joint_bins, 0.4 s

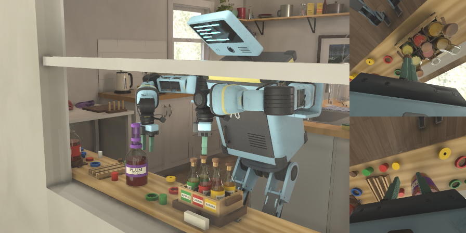R joints 120 84 -115 132 78 -77 50, 332 -374 142, 0 0 -100, 1 100 0, 44. L joints 116 19 -94 114 -89 86 -135, 379 22 216, 0 0 -100, 77 64 0, 0. Torso joints 441. Base. Camera 1437 914 599, -70 -70 -18, -71 71 0

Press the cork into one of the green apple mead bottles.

128 127 128 126 129 129 127 101 120 126 121 124 118 123 127 0 128 128 128 128
